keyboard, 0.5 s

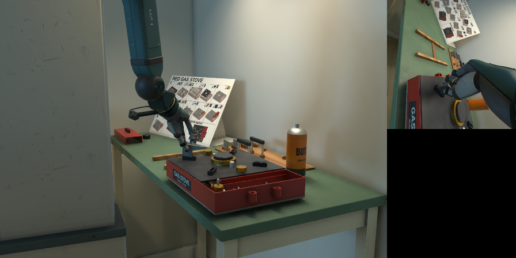R -21 275 1147, 31 95 1, 35 -13 93, 0, tips 17 38 125, 28 50 125, 4 55 125. Base. Camera 383, 0 19 98, 100 1 0

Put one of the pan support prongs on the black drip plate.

> f3 thumb 1 0 -1 index 0 2 1
